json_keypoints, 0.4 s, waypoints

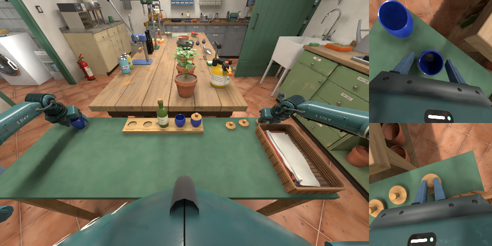R 603 -431 829, 49 -4 -87, -8 -100 0, 17. L 579 572 839, 39 15 -91, 38 -93 1, 78. Base. Head 0 45. Camera 111 0 1298, 71 0 -71, 0 -100 0
{"right": {"points": [543.6, -426.2, 933.6, 604.4, -413.0, 829.4, 601.4, -450.0, 829.5]}, "left": {"points": [531.4, 553.8, 947.3, 597.2, 526.9, 838.9, 560.2, 617.6, 838.2]}, "base": [0.0, 0.0, 0.000], "head": [0.000, 0.785]}

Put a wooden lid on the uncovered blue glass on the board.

{"right": {"points": [543.6, -426.1, 933.4, 604.3, -414.4, 829.1, 601.5, -448.5, 829.2]}, "left": {"points": [531.3, 554.0, 941.9, 597.2, 527.1, 833.6, 560.2, 617.8, 832.8]}, "base": [0.0, -0.1, 0.000], "head": [0.002, 0.783]}
